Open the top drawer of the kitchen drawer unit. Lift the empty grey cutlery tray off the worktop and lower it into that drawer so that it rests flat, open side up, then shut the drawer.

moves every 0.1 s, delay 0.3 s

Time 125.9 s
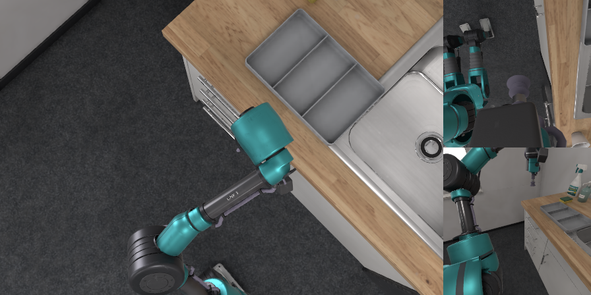C584 R514716277500600500572500570040e472700225

hold
R499502502500500499500
R498504506501499498500
R496509513502498495500
R494515520504497492500
R490521528505496489500
R488525533506495486500
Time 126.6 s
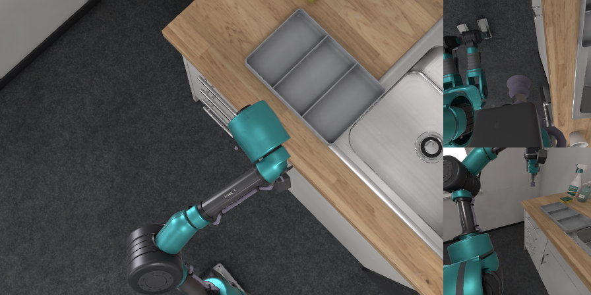C584 R514717279503600501571497570040e472701226

R488527537507494485500
R487528538507494485500e486527508
R487529535507494484500e485528506
R486530532507494484500e484531504
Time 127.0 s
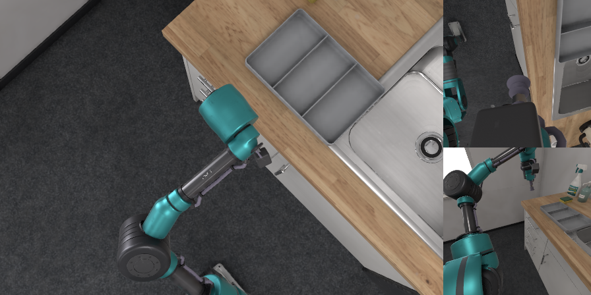C584 R509729294523597511562477575040e464713231

R486530527508494484500
R486531522508494485500
R486532517507494485500
R485533514507493484500
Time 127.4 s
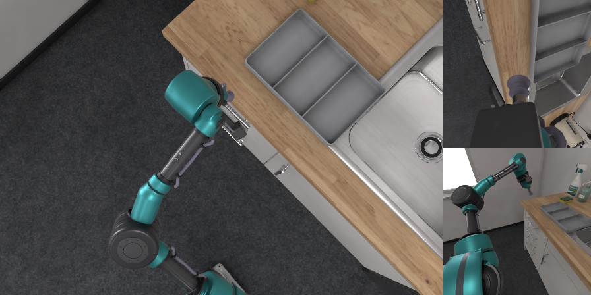C584 R503742308545586523547455576040e457726233

R485532513507494484500
R485532513507494485500
R485533513507494485500
R485533512507494484500
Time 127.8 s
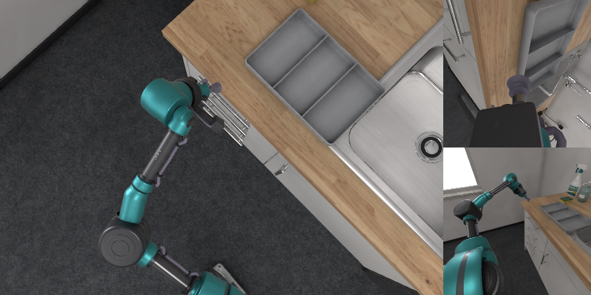C584 R496756315561571536527439574040e450742231

R485532513507494484500e497534492
R485532513507494485500e501534495
R486533513507494485500e505538497
R486533513507494484500e509538500
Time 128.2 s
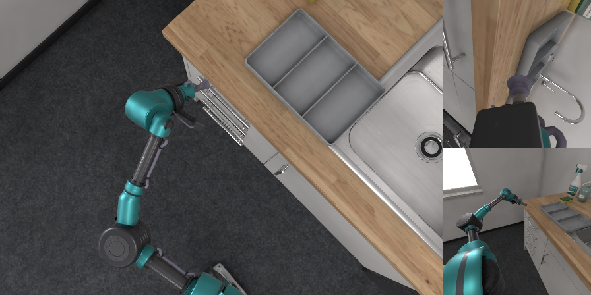C584 R490771321572550549504428569040e448759227

R485532513507494484500
R486532513507494485500
R490530515506494486500
R496525517505495488500
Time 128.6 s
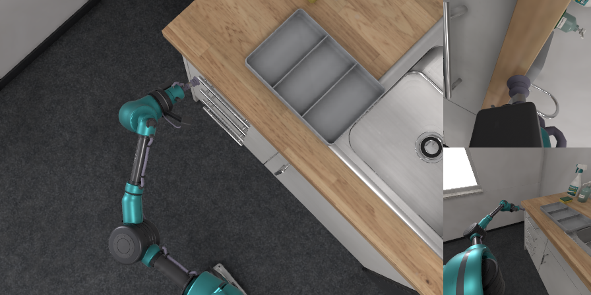C584 R483786327576526559480423560040e452775227

R504519518504497492500
R513513520502498495500
R518507520501498497500
R519504519
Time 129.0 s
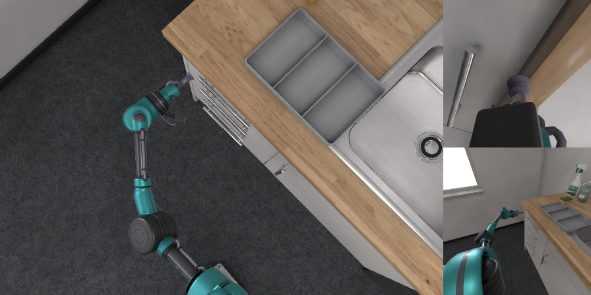C584 R481797334575508566462424552040e461785234

R515502516
R511500511500500500460
R507500506
R504500503
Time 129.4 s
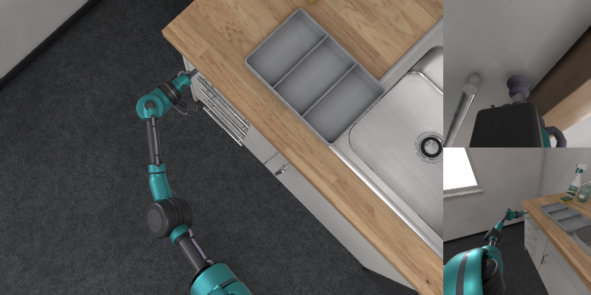C584 R488799342574505567459424551040e468785240

R502500502
hold
hold
R500499500
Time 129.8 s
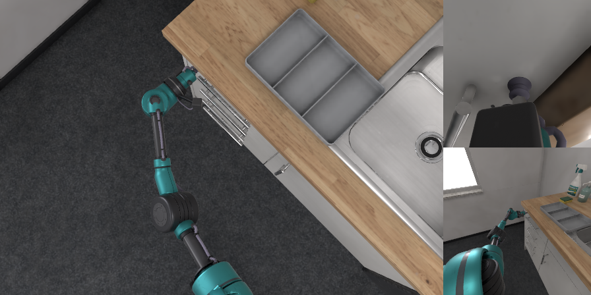C584 R491799344574505567459424551000e472783244

R498499498
R493499494
R488499488
R479499480
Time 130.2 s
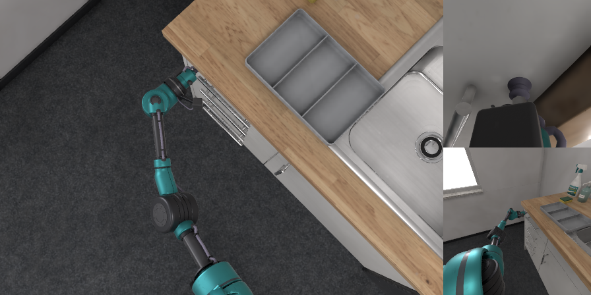C584 R491799344574505567459424551000e472783244

R471499473499501501500
R465500467
R464500466
R463500465499501501500
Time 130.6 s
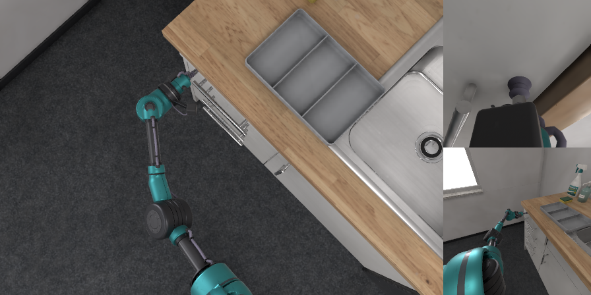C584 R484799337574506567459424551000e465786236

R462500465e478496473
R462500465499502501500
R461500464
R461499465e490502477
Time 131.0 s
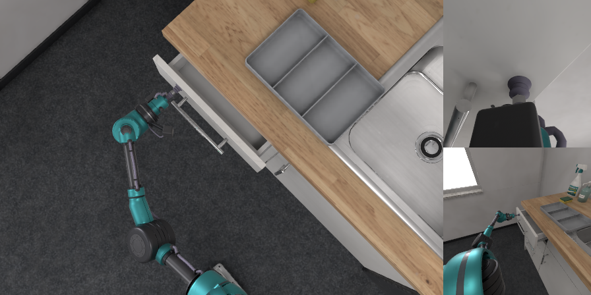C584 R469799322575506566460424552000e455787223

R462499465499501501500e498510482
R462499465e502513487
R462499466499501501500e502509492
R466499470e500504496
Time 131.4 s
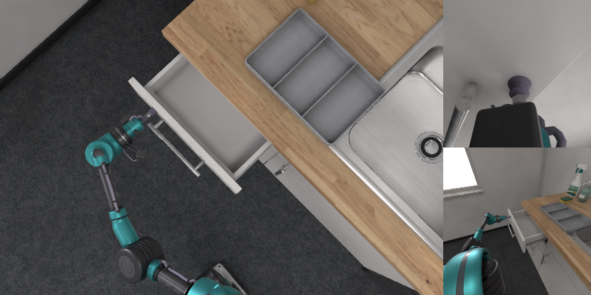C584 R455799309576507565462424553000e450788215

R472500475499501500500e499500499
R479500483e498497501
R486500490e498496502
R493500496e499498503
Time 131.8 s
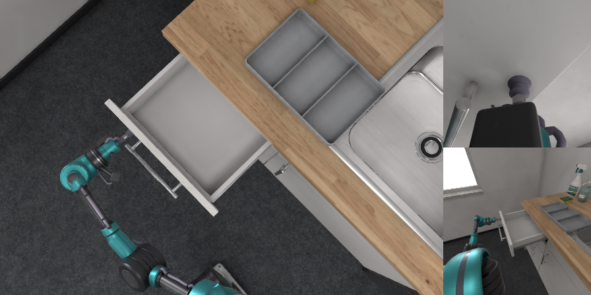C584 R439799293576508564463424554000e451793209

hold
hold
R497500500499501501530
hold
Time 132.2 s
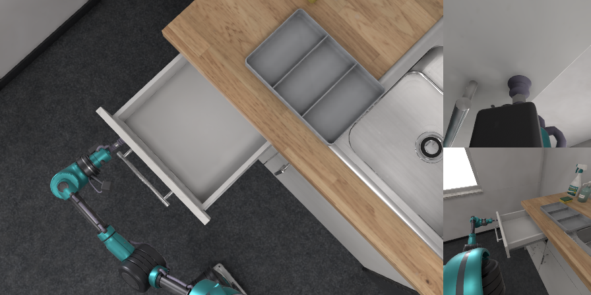C584 R436799291577508564463425554000e451793209

R497500500499500500500
hold
hold
hold
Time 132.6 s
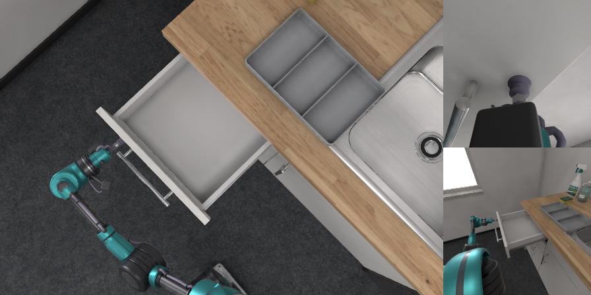C584 R436799291577509563464425555040e451792209

hold
R499499499500500501500
R497498498499500502500
R495494497498501504500e498496502
R494488497497502506500e497493504
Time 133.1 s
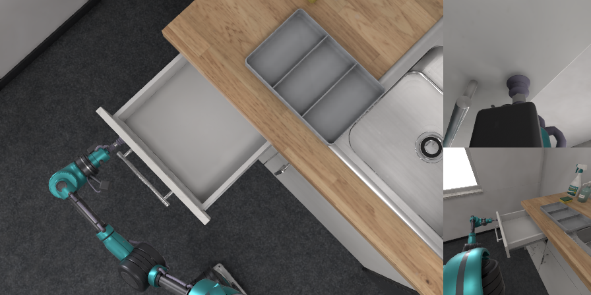C584 R435799291577509563464425555040e451792209

R495478500496503509500e496489507
R497471503494503512500e497488512
R507469508493504514500e501491515
R519471512493504515500e502494514
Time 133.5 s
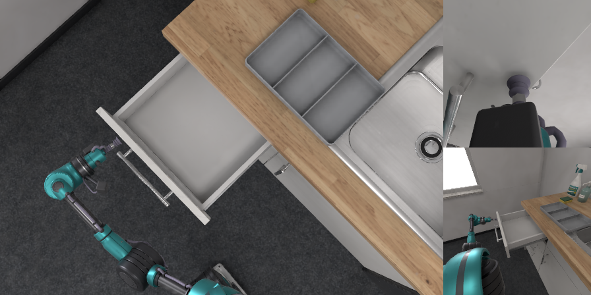C584 R433796290577515562469424558040e450790210

R532478513493504516500
R541484513492504516500
R546488513492504515500
R548489513493505515500
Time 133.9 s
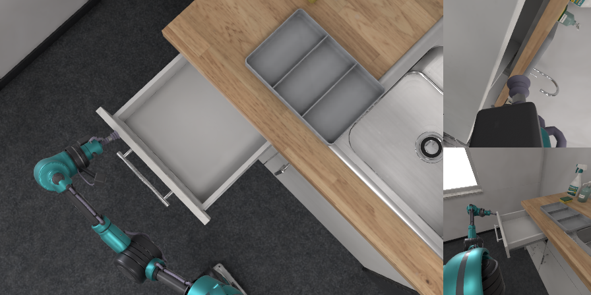C584 R438782293574540554491426567040e450786216

R549490513493505515500
R549490513492504515500
R549489513492504515500
R548489513493505515500
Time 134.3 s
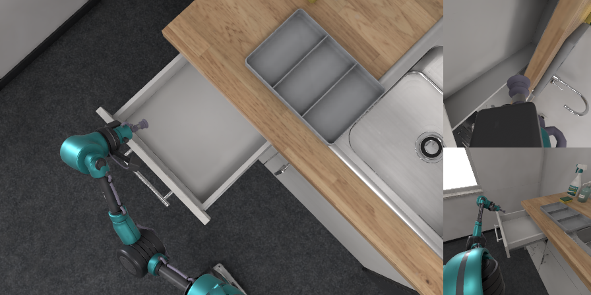C584 R459777299564563543513435575040e452785222

R548489513493505515500e507473526
R549489513492504515500e504461524
R549489513492504515500e507453525
R548490513493504515500e513450526
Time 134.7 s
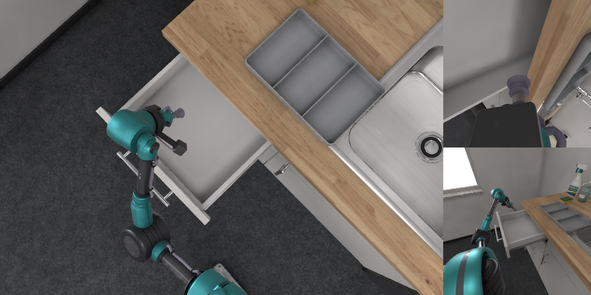C584 R481772305550581531532450580040e456776233

R548490513493504515500e523451528
R548490513493504514500e533456529
R548491513494504512500e540460528
R548493513495503510500e543466524
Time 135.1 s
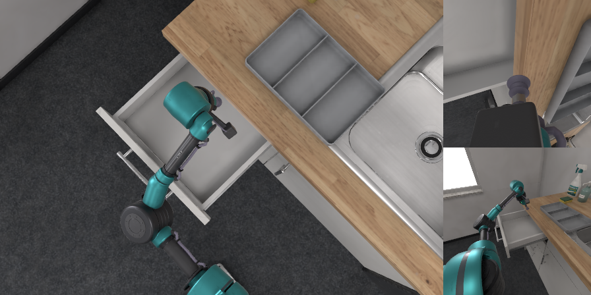C584 R503767310530594518547469583040e463754245

R549494513497502508500
R550495513498502507500
R550497514498502505500
R548497514498501504500
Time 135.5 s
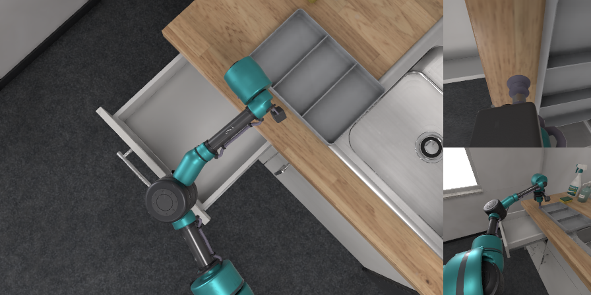C584 R525764316513599508555486582040e483739256

R543497512499501504500
R536497510499501504500
R525498507
R515499503500501501500
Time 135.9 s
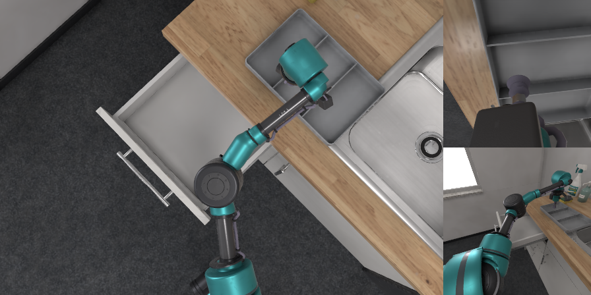C584 R547762322504600504558494581040e509735261

R506499502
R502500501
hold
hold
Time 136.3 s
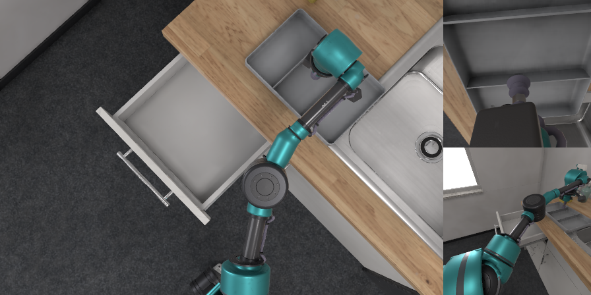C584 R556762324501600503559497580040e525733259

R500507500
R500516501499499500500
R499526502
R500534501
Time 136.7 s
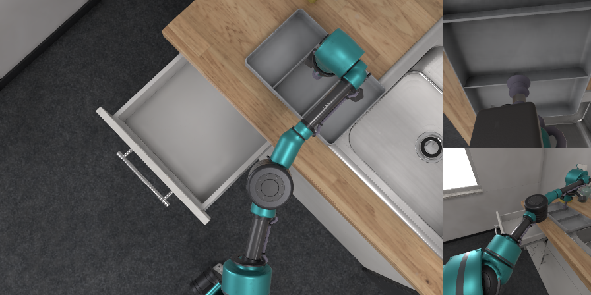C584 R557762324501600503559497580040e524734260

R499532501
R500525500499500500460
R501515500
R500507500
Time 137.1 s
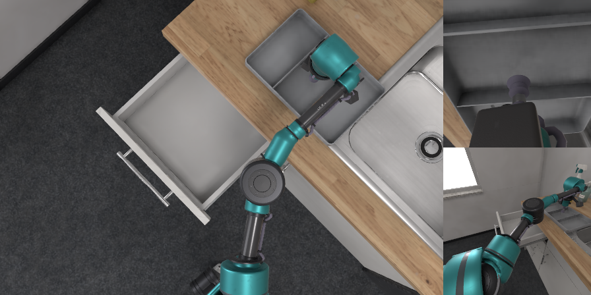C584 R557773325501600502559498581040e520739261

hold
R500501500
hold
hold
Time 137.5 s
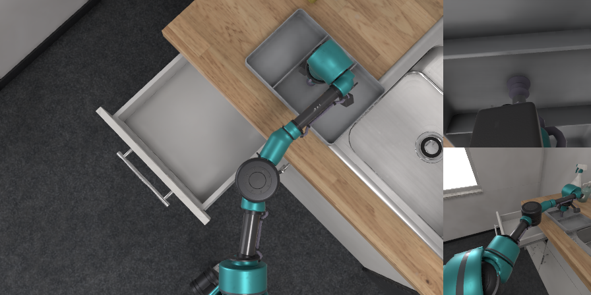C584 R556780325501600501559498581000e519743262

R500498500
R500495500
R499488500
R497483499
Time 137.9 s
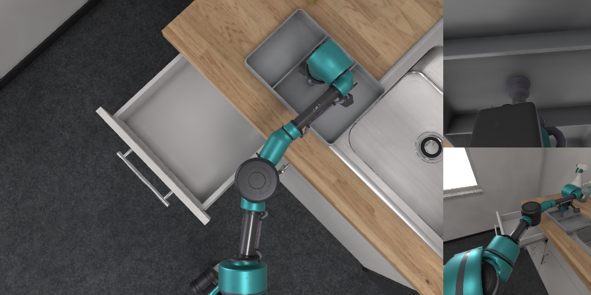C584 R556780325501600501559498581000e519743262

R491481496
R483481493
R473484490500500500500
R465489487
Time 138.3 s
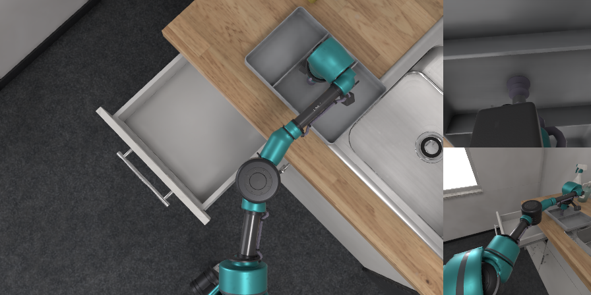C584 R555775324501600501559498581000e517740262

R458493484500500500500e448494492
R454496482e447492487
R452497481e450494484
R452498481
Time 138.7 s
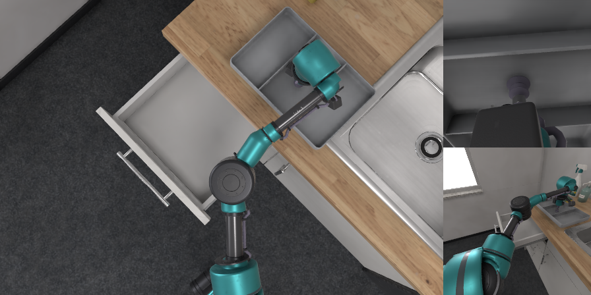C584 R543769320501600502559498581000e497737260

R452500481
R452501482
R452501482e464498476
R452502482e466494472
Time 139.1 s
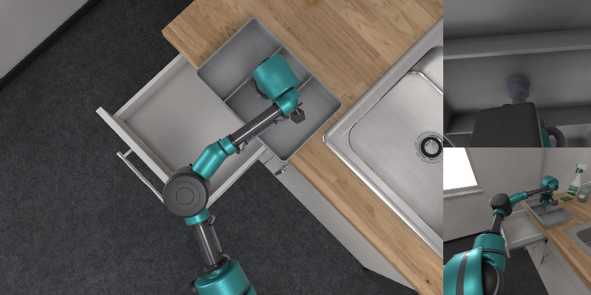C584 R521768311501600502559498581000e475737252

R452502482e469497472
R454503482e472503473
R459506484e477504476
R466508487
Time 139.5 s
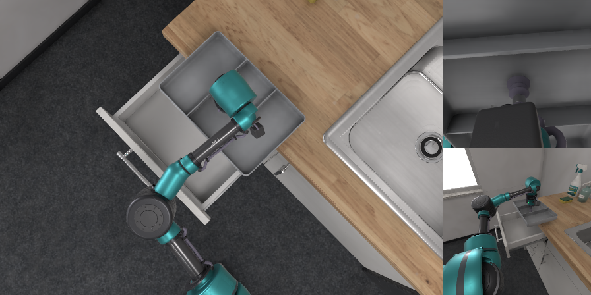C584 R500769304501600502559498581000e460736240

R475508490
R483509493
R491507497
R497505499
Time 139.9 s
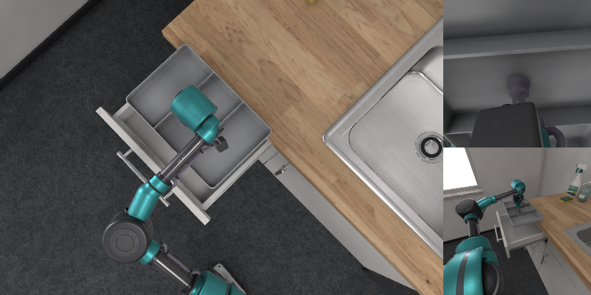C584 R483772297501600502559498581000e451739230

hold
hold
hold
R500504500
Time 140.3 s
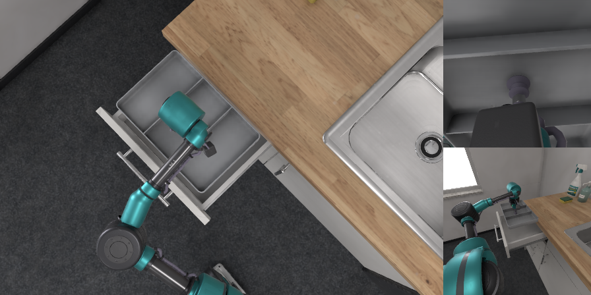C584 R479775296501600502559498581000e449740229

R500511499
R500522499
R500532499
R500539499
